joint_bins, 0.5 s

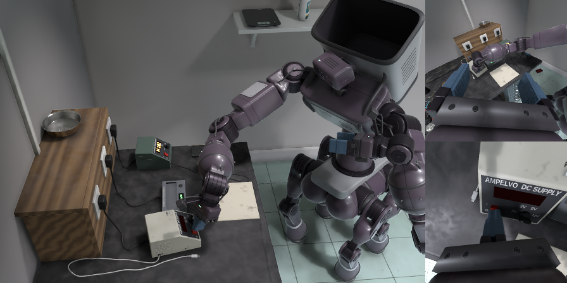R joints 105 32 -47 65 -138 85 52, 922 -48 71, 40 -4 -92, -9 -100 1, 0. L joints 67 57 27 137 -79 71 -19, 580 204 402, 39 -91 -18, -88 -30 -37, 94. Torso joints 60. Camera 1517 723 1189, -52 -60 -61, -75 66 -1

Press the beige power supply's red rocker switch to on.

128 125 127 114 127 118 122 0 128 128 127 127 128 128 127 255 128
